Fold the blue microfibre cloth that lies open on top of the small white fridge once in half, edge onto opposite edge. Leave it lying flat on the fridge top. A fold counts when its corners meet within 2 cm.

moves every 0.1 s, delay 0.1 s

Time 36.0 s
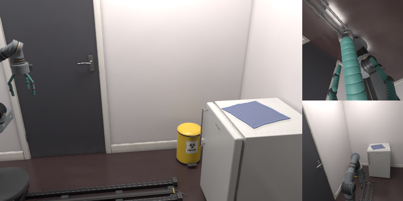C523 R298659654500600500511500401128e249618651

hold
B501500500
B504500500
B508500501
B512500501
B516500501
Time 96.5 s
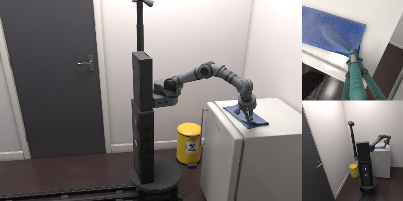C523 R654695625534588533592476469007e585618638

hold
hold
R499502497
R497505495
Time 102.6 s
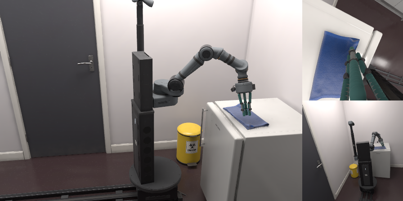C523 R650690633513593464463471412023e587599670

R499516493498516491500
R500516495498515492500
R499514497498512493500
R499511499499510494500
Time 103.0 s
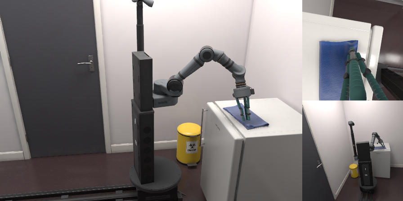C523 R650697631515589458442474423023e588601670

R499508499499508495500
R500505499499505497500
R502503494
R504502489
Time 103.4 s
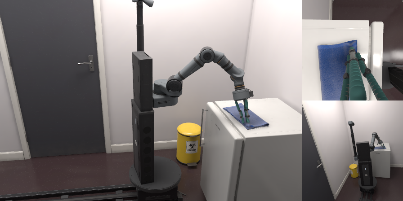C523 R650699629516588456435476428023e589603670

R504501486
R504501485e501507491
R505501485
R504501484
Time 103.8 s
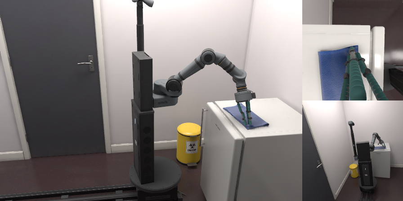C523 R651700623516588456435476428023e590606667

R504500486
R504501488
R502503493
R501504498
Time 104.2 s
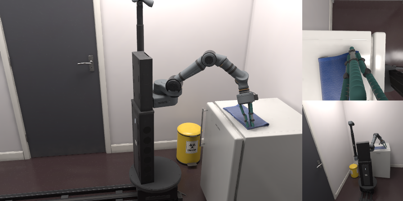C523 R653701618516588456435476428023e591607664

R500504500
R500504500
hold
hold
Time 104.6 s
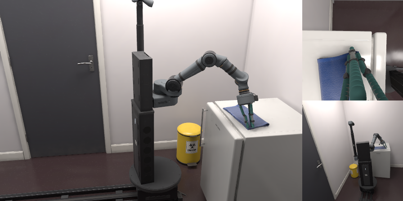C523 R653701618516588456435476428022e591608664

R500500500501499501500
R500497500501497502540
R500491500501492505540
R500484501501489507540
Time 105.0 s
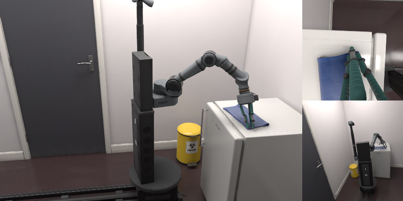C523 R653700618516589458440475424029e591607664

R500480503502486508540
R500478504502485508540
R500478506502484508540
R500478508502483509540
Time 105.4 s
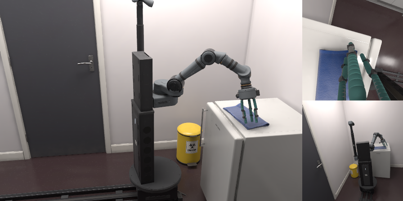C523 R653690620514592464461471412064e590603664

R500480510503483509540
R500482512503484508540
R499482512503483507540
R499482514503483507537
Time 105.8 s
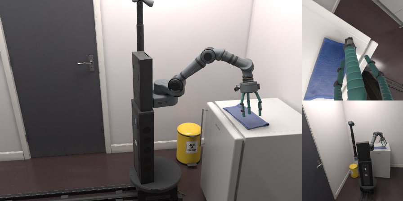C523 R653682625511595471488473405100e590601665

R499484515503483507500
R500486516503483507500
R500487517503483507500
R499487518503483506500
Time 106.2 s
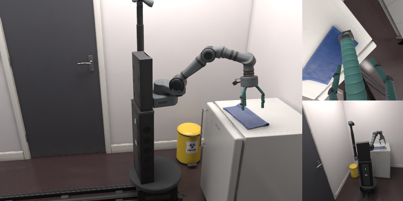C523 R653675632508597478515477404128e591601667

R499488519503483506500
R499489519503483505500
R499490519504482505500
R499490520504482505500
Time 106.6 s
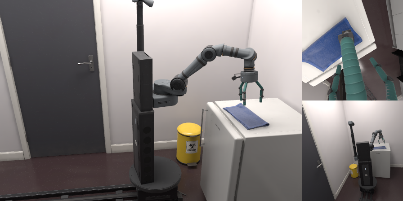C523 R652670640506599485542484411128e592600670

R499492520504483505500
R499493521504483504500
R499493520505483504500
R499493520505483503500
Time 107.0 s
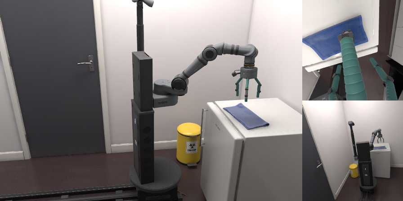C523 R652667649503600493565492424128e594600672

R499495518504485503500
R499495516503487502500
R499496513503490502500
R499498510503492501500
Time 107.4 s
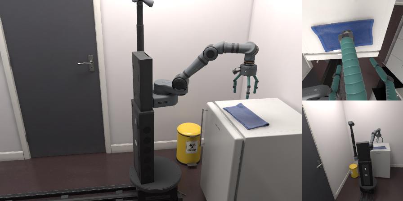C523 R652664656501600498579498438128e595600674

R500499506502495501500
R500499504501497501500
hold
R500500501
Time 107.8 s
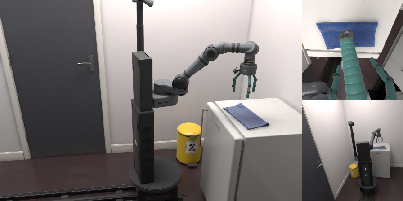C523 R652664658500600500582500443128e596600674

hold
hold
hold
hold
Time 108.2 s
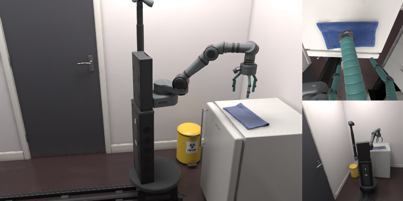C523 R651664658500600500582500443128e596600674

hold
hold
hold
hold
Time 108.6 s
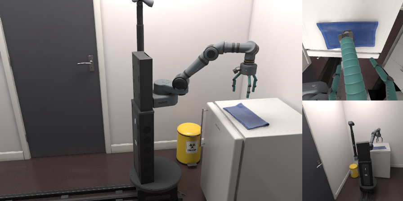C523 R651664658500600500582500443128e596600674

done
